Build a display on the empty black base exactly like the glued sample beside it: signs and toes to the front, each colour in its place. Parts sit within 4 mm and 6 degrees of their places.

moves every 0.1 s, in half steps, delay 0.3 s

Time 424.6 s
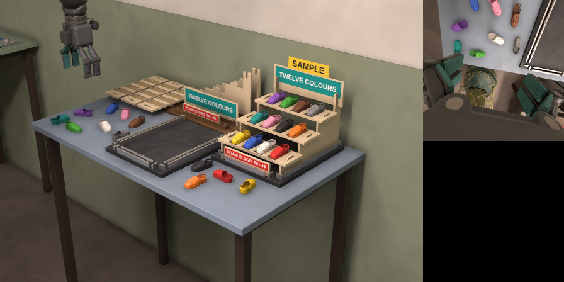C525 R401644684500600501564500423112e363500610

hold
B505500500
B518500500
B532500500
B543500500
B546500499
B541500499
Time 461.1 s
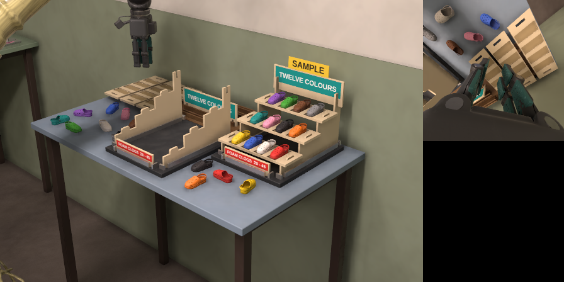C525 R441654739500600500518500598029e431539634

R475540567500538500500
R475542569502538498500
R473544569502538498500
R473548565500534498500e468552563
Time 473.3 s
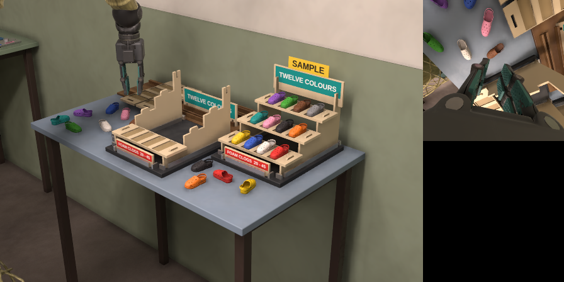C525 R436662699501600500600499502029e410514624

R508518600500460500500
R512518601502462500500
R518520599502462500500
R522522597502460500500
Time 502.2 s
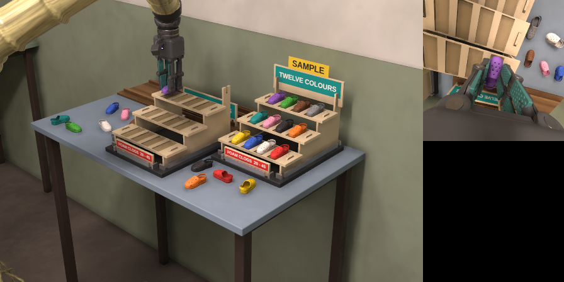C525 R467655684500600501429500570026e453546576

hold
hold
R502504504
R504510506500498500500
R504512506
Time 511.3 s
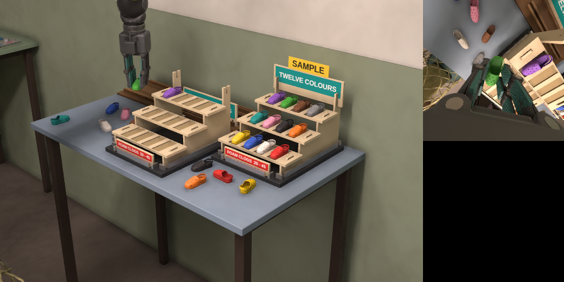C525 R445650682500600501596500473026e410506607

R577490485500536500500
R575506483498534498500
R569524485498530498500
R544542492500518500500
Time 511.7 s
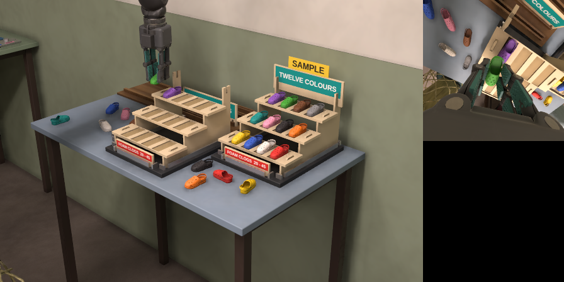C525 R460645679500600501584500446026e411506605

R522552497
R506538498500500498500
R498516500
R496504502500500498500
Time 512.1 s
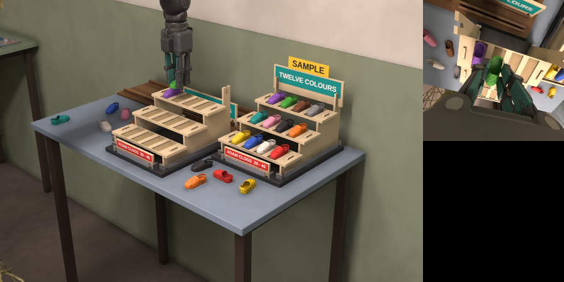C525 R474650676500600500571500430026e416511608

hold
hold
hold
hold
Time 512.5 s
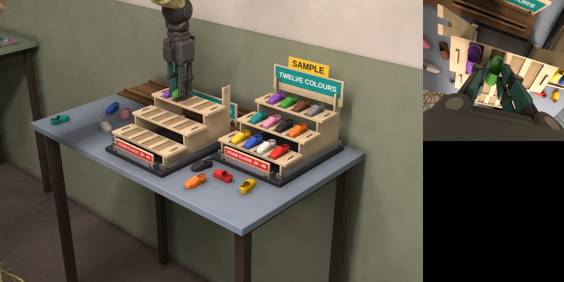C525 R475655676501600500571500430026e418513611

R502504502
R504510504
R504514504
R502512504
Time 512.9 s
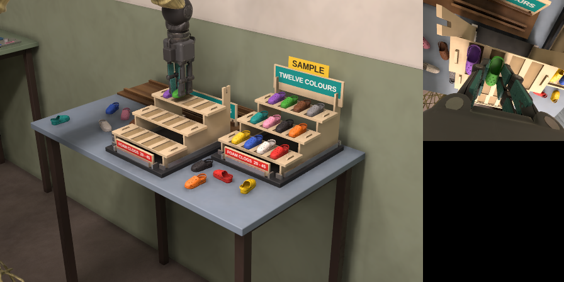C525 R475655676501600500571500430026e418513611

R500510502
R500510502500500500507
hold
R500502500
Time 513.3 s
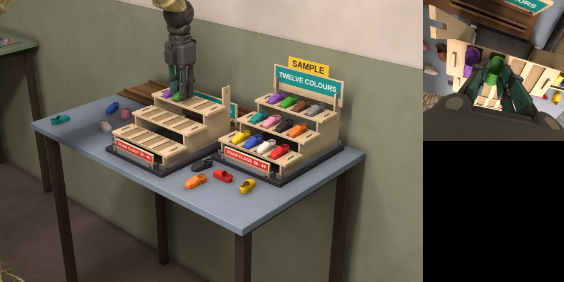C525 R476658677501600500571500430026e419515612

hold
hold
hold
R500488500
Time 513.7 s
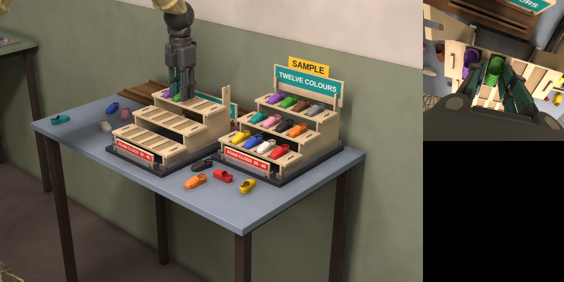C525 R476659677501600500571500430033e420516613

R496472502
R482456511
R461450524500498500506e468472493
R436462542500494500500e462474507
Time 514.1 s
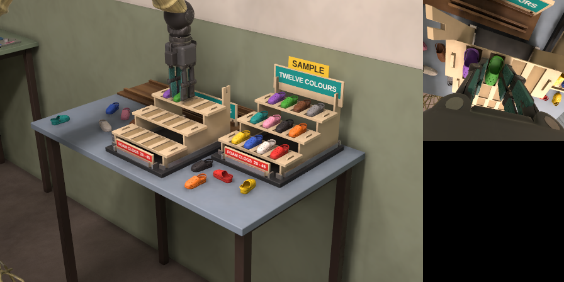C525 R476659677501600500571500430033e420515613

R418482551500492500511e457480524
R410498555500492500500e457486536
R412506557500492500504
R414520555500492502500
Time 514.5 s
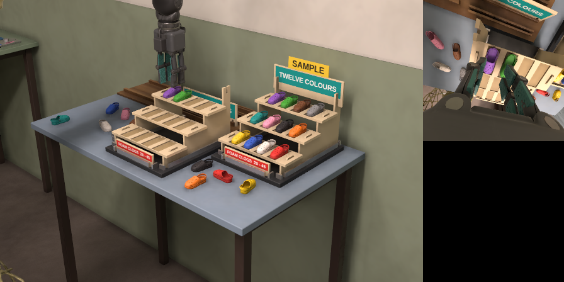C525 R468650682501600501573500431039e413510612

R418536551500492502500
R432562541500492502500
R447580534500492500500
R465592523502494500500
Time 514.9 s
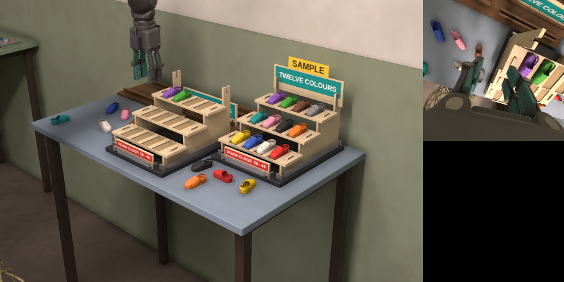C525 R447652695501600500577500436050e404508621

R477594513502494502500
R488580504
R496562502
R498536500
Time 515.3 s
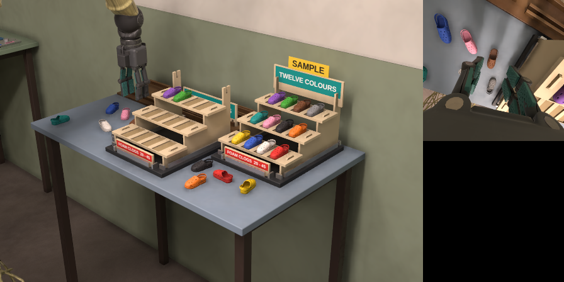C525 R437670702501600500580500440050e403515635

R500514500
R500502500
hold
hold
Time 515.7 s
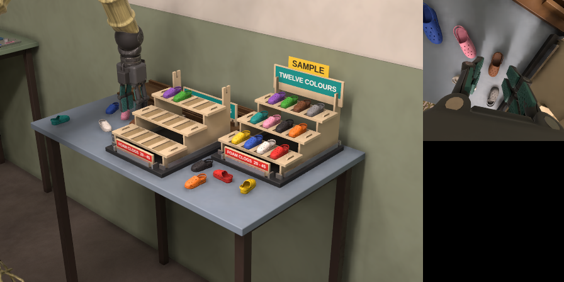C525 R436681702500600501581500441050e407523642

R502510498
R506522498
R506536498
R504542500500502498500
R500532500
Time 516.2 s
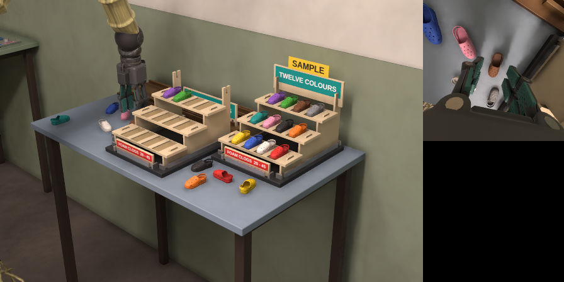C525 R436681702500600501581501441050e407523643

R498516500500500500500
R500506500
hold
hold
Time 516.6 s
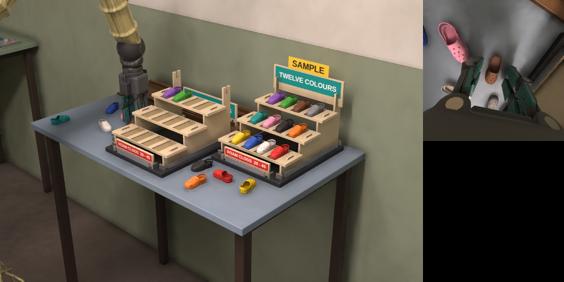C525 R437689702500600501580500441050e409528647

R498498502500500500473
R498500500
hold
hold
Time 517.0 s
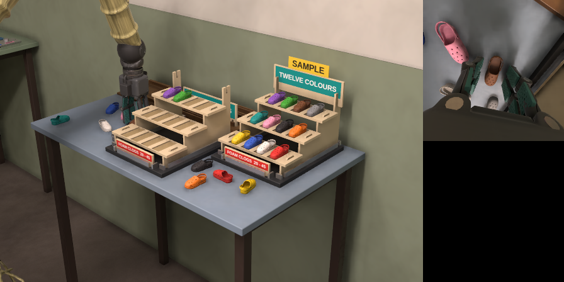C525 R437691702500600501581500441050e410529647

hold
hold
hold
R500498500
hold
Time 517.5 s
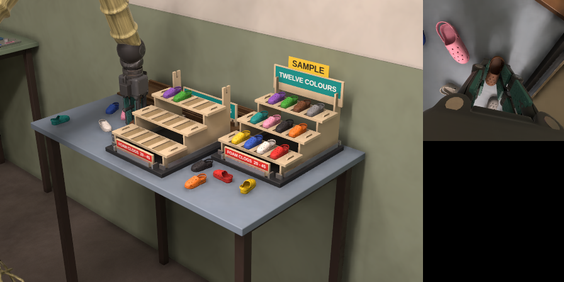C525 R437691702500600501581500441026e410529648

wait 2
R500486500
R500468500
R502438498500502500500
R504414496500504500500e482448451
R510398492500506500500e480442439
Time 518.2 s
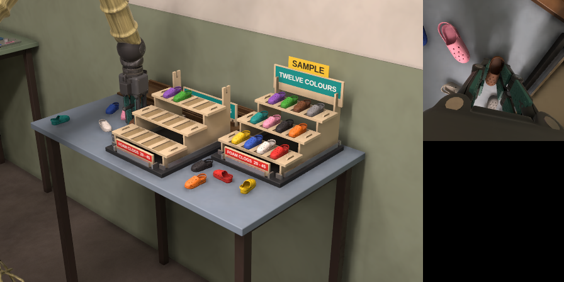C525 R437689702500600501581500441026e409528647

R519392487500506500500e481442433
R529396479500504500500e485448431
R539402472498506500500e491454430
R554416460498506500500e503468430
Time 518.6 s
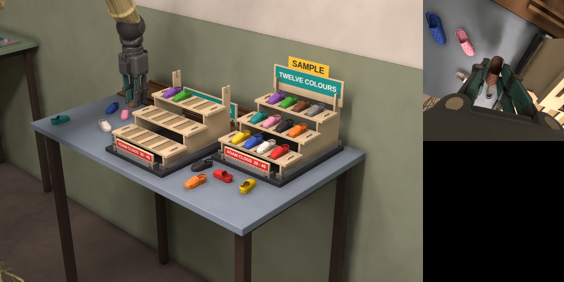C525 R438673701500600501579500439026e406518637

R570432451500506500500e513478430
R582456443500506502500
R586478439498506502500
R591494436498506500500
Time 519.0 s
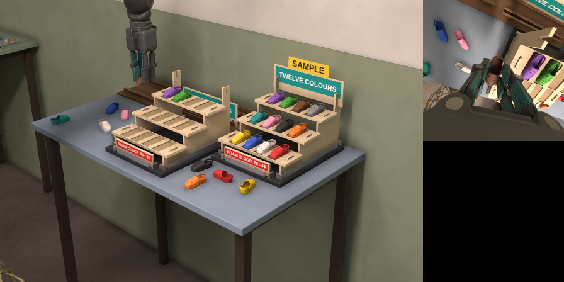C525 R448650693501600501576500435026e403508622

R591502436500506498500
R589512435500506500500
R582522439
R560536458498502498500
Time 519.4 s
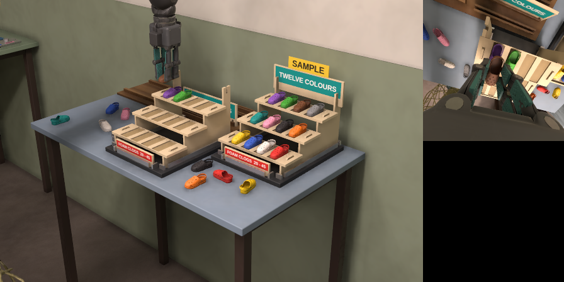C525 R467645680500600501573501432026e411508610

R533544477
R508534494
R500516500
hold
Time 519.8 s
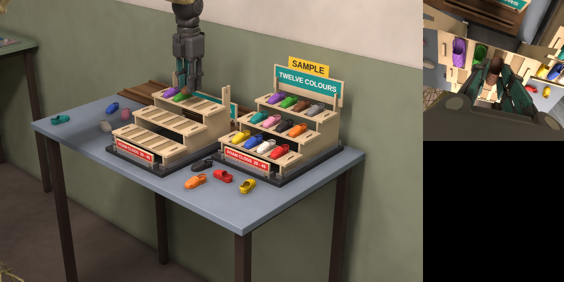C525 R482652669500600501571501430026e420513603

R498502498
hold
hold
hold
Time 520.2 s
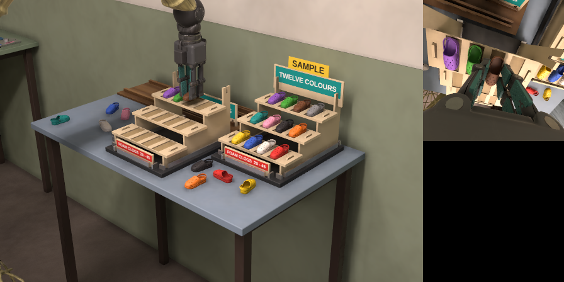C525 R483655668501600500571500430026e422515605

R502504502
R504512504500498500500
R504516504
R502514504
R500510502
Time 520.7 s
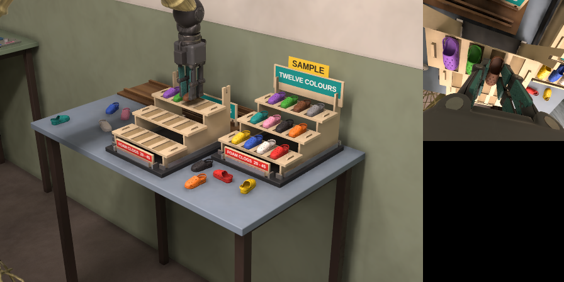C525 R483655668501600500571500430026e422515605

R500510500500500500507
R500506500
hold
hold
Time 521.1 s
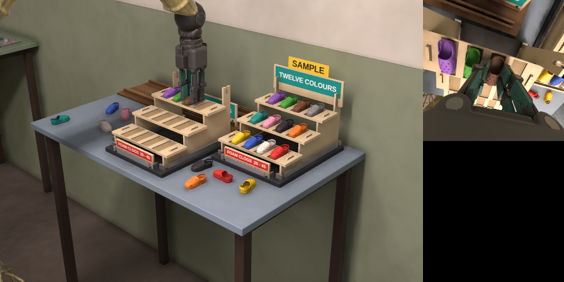C525 R484659669501600500572500431026e424517606

hold
hold
hold
R500488500
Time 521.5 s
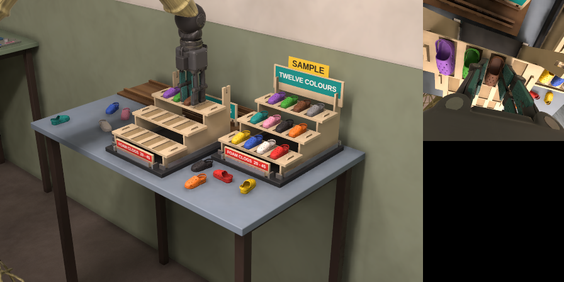C525 R484659669500600500572500431033e424517607

R496474500
R476458503
R454452508e462464487
R425460515498498498500e450460498
R405478518498498498504e441460514
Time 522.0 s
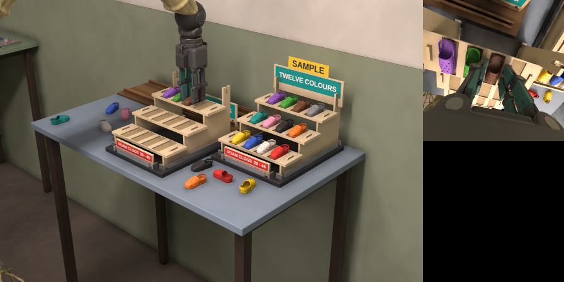C525 R484657669500600500572500431033e423516606

R397492520
R397498518498500500503
R397504518498498498500
R397512518
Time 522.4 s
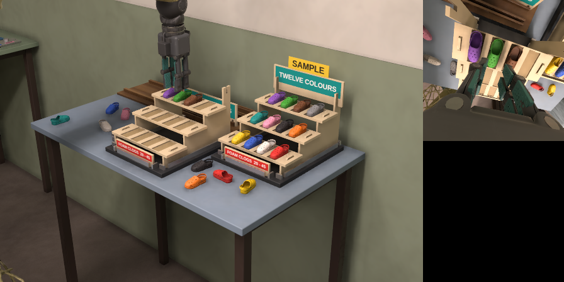C525 R472650671502600500573499431033e413508606

R401524518498500500500
R405540516498500500500
R419558515
R434576511498498500500
